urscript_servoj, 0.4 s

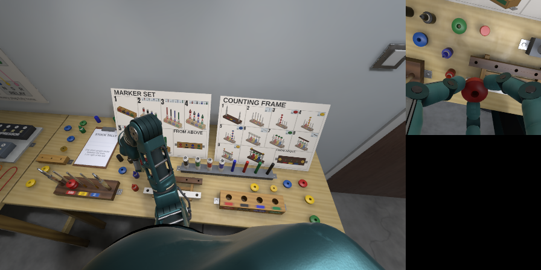R joints 15 25 123 32 -112 155, 484 -50 933, 5 2 -100, -86 -51 -5, 28, tips 0 -20 152, 20 12 152, -20 11 152. Torso joints 618. Base. Head -35 52. Camera 91 -43 1506, 51 -35 -79, -57 -82 0
servoj([0.2664, 0.4351, 2.1442, 0.5514, -1.9465, 2.7064])
rq_move(207)
set_thumb([0.000, -0.020, 0.152])
set_index([0.020, 0.012, 0.152])
set_middle([-0.020, 0.011, 0.152])
set_torso([0.618])
set_base([0.000, 0.000, 0.0000])
set_head([-0.6097, 0.9072])

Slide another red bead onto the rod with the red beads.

servoj([0.0298, 0.6859, 1.8177, 0.6000, -1.9352, 2.6095])
rq_move(233)
set_thumb([0.000, -0.011, 0.149])
set_index([0.009, 0.005, 0.147])
set_middle([-0.007, 0.005, 0.147])
set_base([0.000, 0.000, -0.0003])
set_head([-0.6081, 0.9069])
